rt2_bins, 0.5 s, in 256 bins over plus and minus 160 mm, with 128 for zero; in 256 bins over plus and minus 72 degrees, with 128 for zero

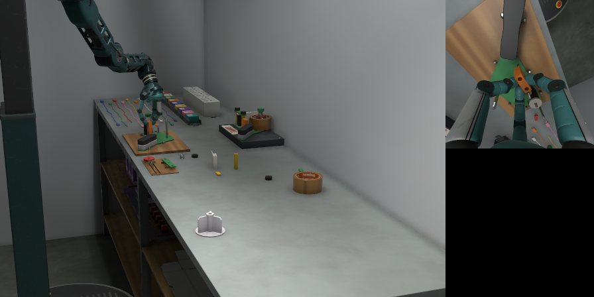R 398 313 898, -8 -1 -100, -50 86 3, 12, tips 0 -11 151, 17 10 154, -10 6 151. Base. Camera -117 -2298 1526, 29 92 -27, 95 -30 0

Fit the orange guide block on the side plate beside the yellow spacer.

0 128 127 124 128 130 127 254 128 128 128 128 128 128 128 128 128 128 128 128
